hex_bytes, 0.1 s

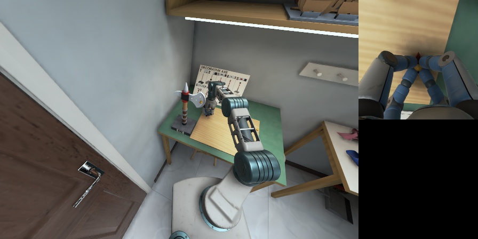R 237 738 689, -1 100 -1, -44 0 90, 12, tips 0 -15 157, 15 0 157, 0 16 157, -15 0 157. Base. Camera 772, 0 77 64, 100 0 0

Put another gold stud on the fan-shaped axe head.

7EF7EB7A1800800800FFF800800800800800800800800800800800800800800800
